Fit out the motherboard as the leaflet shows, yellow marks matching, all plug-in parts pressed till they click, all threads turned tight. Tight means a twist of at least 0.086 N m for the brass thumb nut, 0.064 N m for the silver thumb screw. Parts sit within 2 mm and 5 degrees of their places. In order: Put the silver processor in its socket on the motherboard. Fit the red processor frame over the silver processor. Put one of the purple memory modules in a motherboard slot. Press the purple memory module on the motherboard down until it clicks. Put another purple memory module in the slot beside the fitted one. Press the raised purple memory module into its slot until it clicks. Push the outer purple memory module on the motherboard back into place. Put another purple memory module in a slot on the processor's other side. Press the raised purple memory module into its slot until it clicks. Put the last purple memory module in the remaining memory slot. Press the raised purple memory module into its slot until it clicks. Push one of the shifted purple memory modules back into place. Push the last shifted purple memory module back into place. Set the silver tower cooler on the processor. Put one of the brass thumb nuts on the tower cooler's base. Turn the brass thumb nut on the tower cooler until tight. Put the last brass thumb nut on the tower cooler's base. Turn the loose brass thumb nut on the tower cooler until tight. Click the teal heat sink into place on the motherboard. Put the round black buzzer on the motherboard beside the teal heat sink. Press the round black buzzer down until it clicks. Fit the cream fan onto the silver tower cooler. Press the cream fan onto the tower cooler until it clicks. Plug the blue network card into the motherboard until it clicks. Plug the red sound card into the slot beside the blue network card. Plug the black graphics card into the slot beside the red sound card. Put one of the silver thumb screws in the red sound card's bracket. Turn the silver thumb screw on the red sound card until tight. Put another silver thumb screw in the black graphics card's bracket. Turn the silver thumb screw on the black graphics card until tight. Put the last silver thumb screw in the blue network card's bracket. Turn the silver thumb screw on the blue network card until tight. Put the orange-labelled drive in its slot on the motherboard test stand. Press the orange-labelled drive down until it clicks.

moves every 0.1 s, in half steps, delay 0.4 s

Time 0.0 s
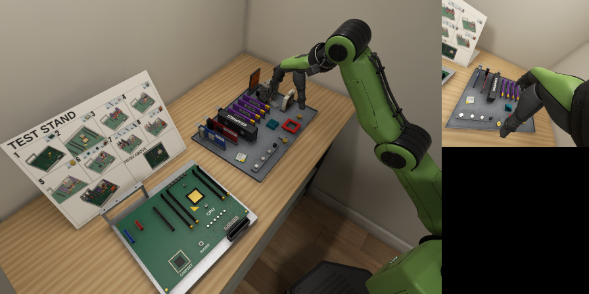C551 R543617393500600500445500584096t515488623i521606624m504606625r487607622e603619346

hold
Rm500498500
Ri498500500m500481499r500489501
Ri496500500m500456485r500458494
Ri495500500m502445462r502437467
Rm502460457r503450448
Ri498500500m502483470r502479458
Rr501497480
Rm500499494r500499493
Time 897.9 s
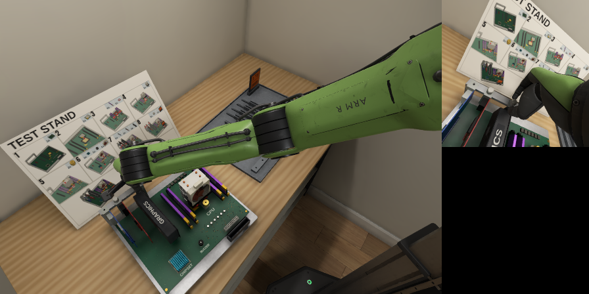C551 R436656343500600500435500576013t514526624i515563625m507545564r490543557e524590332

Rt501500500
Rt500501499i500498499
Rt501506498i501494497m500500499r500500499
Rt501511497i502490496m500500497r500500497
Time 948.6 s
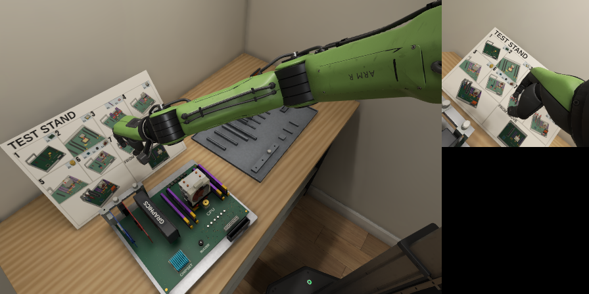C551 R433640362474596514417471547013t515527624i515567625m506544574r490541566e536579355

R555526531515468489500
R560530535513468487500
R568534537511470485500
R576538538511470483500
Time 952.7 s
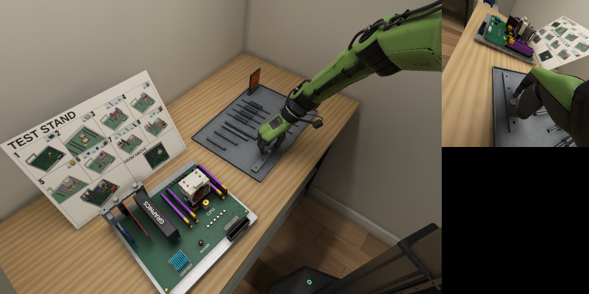C551 R538677389500600500406499466013t515527624i515566625m506544574r490541566e578568368

Rt500507499i500495500
Rt500504499i500498500
Rt501508498i501494498m500500499r500500499
Rt501512496i502491496m500500497r500500497
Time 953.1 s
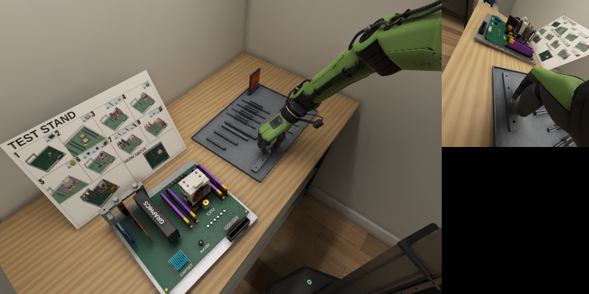C551 R539677389500600500406500466005t515531625i516560626m506544574r490541566e579568368

Rt501514495i502489495
Rm500500497r500500497
Rt501513496i501488496m500500497r500500497
Rm500500497
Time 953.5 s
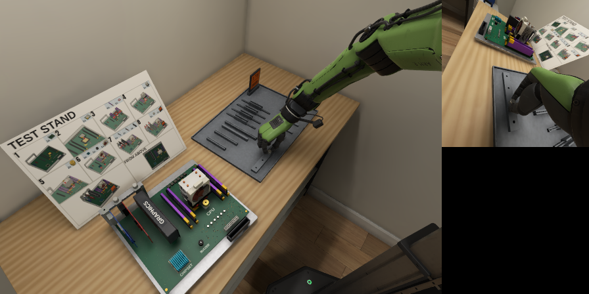C551 R538677389500600500406500466003t515533625i516558626m506544574r490541566e579568368

Rm500500497r500500497
hold
Rm500500497r500501497
hold
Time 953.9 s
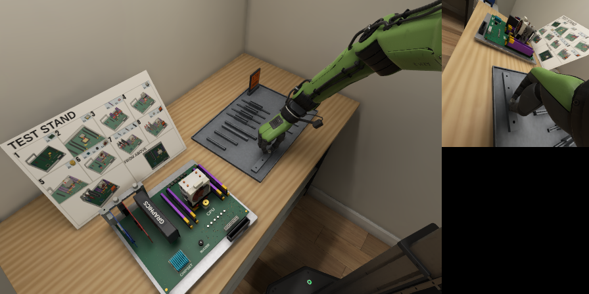C551 R538677389500600500406500466001t515534624i516558625m506544571r490541562e579568368

R500498498500496500500m500500497r500501498
R500494498500494500500
R500488500500492500500t501511497i502490497m500501498r500501499
R500482500500488500500t501508498i501493498
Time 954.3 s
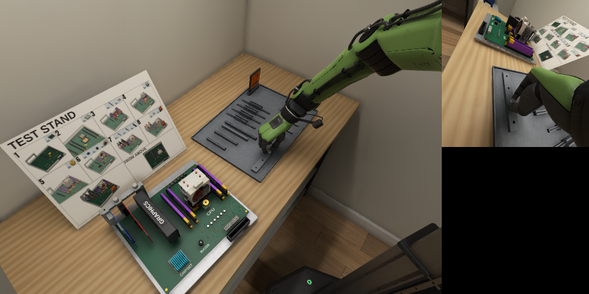C551 R538677389500600500406500466001t515534624i516557625m507544567r490541558e578568368

R500478500500484500500t501506498i501494498m500500501r500500501
R500476500500482500500m500499502r500499502
R500474500500482500500m500499502
R500476498500484500500m500500502r500500502
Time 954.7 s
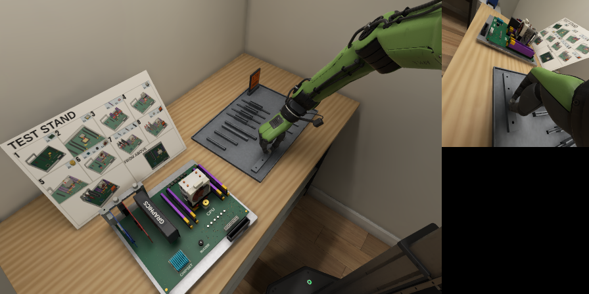C551 R538676389500600500407500463002t515534624i516558625m507544564r490542556e578567369

R500486498500490500500
hold
hold
hold
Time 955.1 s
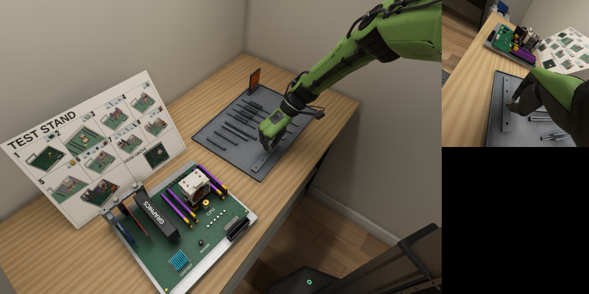C551 R538672389500600500412500453002t515534624i516558625m507544565r490542558e577562372

R469488519508492504500
R438478535516486507500
R420476536517484511500
R419480528517486513500
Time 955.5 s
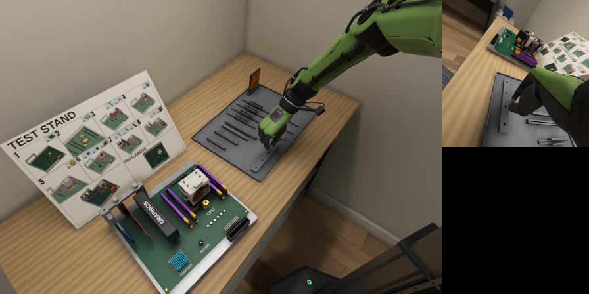C551 R538669389500600500415500448002t515534624i516558625m507544567r490542559e576560373

R415482516515488513500
R414484506513490515500
R412488496511494517500
R410490490509496516500
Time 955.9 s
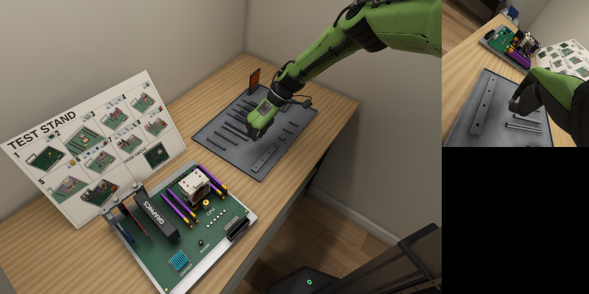C551 R525665396493599510420500440002t515534624i516558625m507544567r490542559e570559374

R411492482507498516500
R413494476505500518500
R413494474503504518500
R415492472503506516500
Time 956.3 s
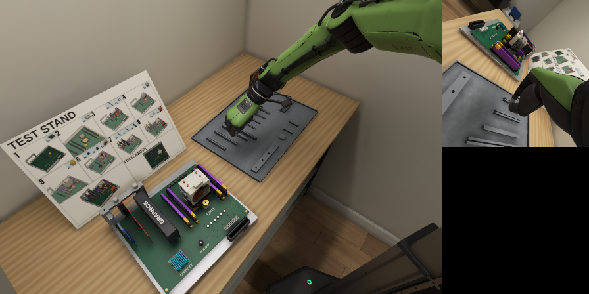C551 R507662397482597518424498435002t515534624i516558625m507544567r490542559e563559374

R415490468503508516500
R416490466501508516500
R418488464501510516500
R418486462499512514500
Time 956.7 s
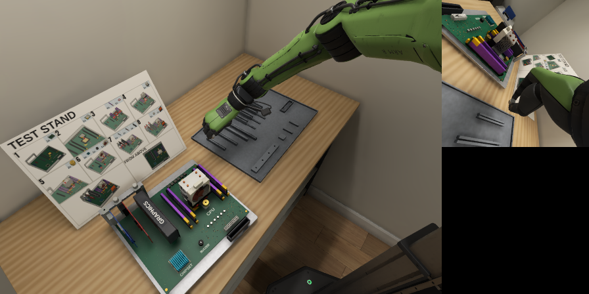C551 R487660392470593522424491436002t515534624i516558625m507544567r490542559e558563372

R418484460497514514500
R420484460497516514500
R420482458495518512500
R420480458495520512500
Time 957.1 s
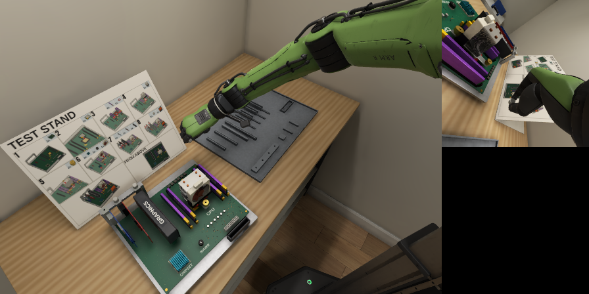C551 R469658385462589525421483441002t515534624i516558625m507544567r490542559e553567369

R420478456493520512500
R422476454492522510500
R424474452488526507500
R426472448486528505500
